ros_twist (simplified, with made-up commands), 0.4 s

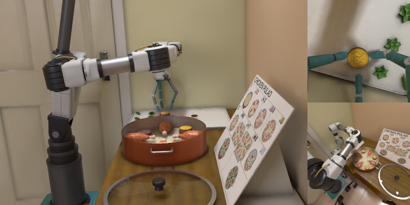R 476 212 44, 0 0 -100, -97 23 0, 53, tips 0 -33 199, 28 16 200, -29 17 199. Base. Camera 564 -1601 549, -7 96 -25, 100 6 -7

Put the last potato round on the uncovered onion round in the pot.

twist: {linear: {x: -0.008, y: -0.002, z: -0.003}, angular: {x: 0.00, y: 0.00, z: -0.53}}
gripper: {position: 0.053}
thumb: {thumb_x: 0.000, thumb_y: 0.000, thumb_z: 0.000}
index: {index_x: 0.000, index_y: 0.000, index_z: 0.000}
middle: {middle_x: 0.000, middle_y: 0.000, middle_z: 0.000}
cmd_vel: {linear: {x: 0.000, y: 0.000}, angular: {z: 0.000}}
